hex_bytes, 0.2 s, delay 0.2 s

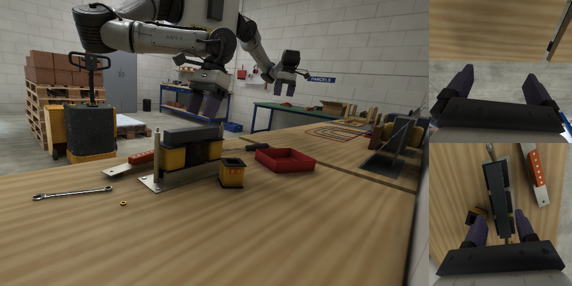R -28 78 565, -22 95 -22, -71 0 70, 54. L 362 24 1137, 0 100 0, -81 0 -58, 94. Base. Camera 252, 3 27 96, 100 -10 0

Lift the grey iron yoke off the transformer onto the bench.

8018049088008008006DA800800800800800800000800800800
